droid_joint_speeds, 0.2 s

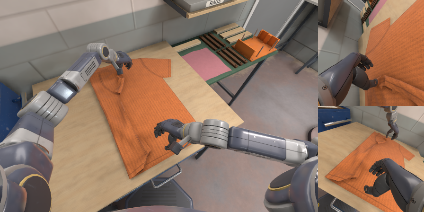R joints 61 56 -120 129 31 -53 54, 296 -13 220, -19 29 -94, 83 55 0, 46, tips 15 16 124, 21 78 125, 4 78 125, -12 78 121, -28 80 109. L joints 23 64 -66 41 65 -46 -43, 722 198 193, 22 22 -95, -69 72 0, 41, tips 15 -18 124, 21 -75 125, 4 -75 125, -13 -75 122, -28 -78 110. Torso joints 659. Base. Head 0 57. Camera 104 0 774, 54 0 -84, 0 -100 0

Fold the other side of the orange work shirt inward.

[0.00, 0.00, 0.00, -0.01, 0.00, 0.00, 0.00, 0.51, 0.000, 0.000, 0.000, 0.000, 0.000, 0.000, 0.000, 0.000, 0.000, 0.000, 0.000, 0.000, 0.000, 0.000, 0.000, 0.05, -0.01, 0.02, 0.03, 0.04, -0.03, -0.10, 0.59, 0.004, -0.014, 0.000, 0.000, 0.005, 0.000, 0.000, 0.005, 0.000, 0.000, 0.010, 0.000, 0.000, 0.013, 0.000, 0.000, 0.000, 0.000, 0.00, 0.00, 0.00]
